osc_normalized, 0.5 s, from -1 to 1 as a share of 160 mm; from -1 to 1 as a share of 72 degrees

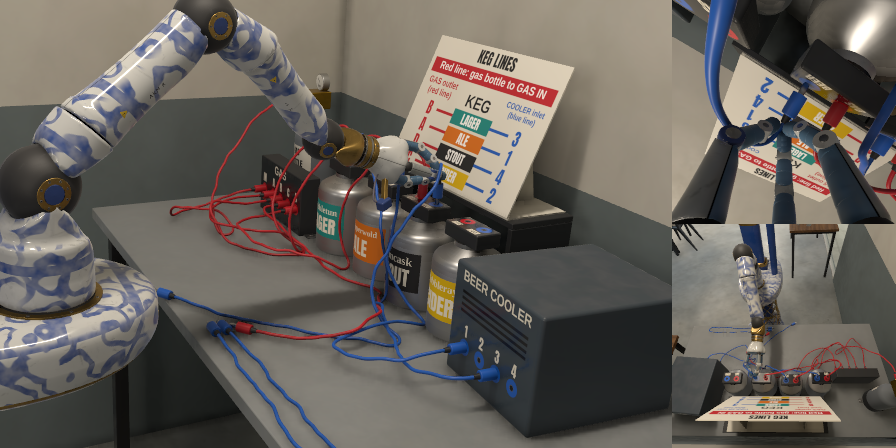R 794 110 1031, 95 -3 -31, 2 100 -3, 3, tips 0 -14 147, 4 5 147, -7 4 146. Base. Camera -122 -1206 1478, 45 83 -33, 89 -46 6

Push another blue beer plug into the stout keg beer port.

[0.008, 0.026, 0.046, -0.003, 0.014, 0.000, 1.00, 0.000, -0.029, 0.011, 0.037, 0.019, 0.031, -0.036, 0.024, 0.024, 0.000, 0.000, 0.000]
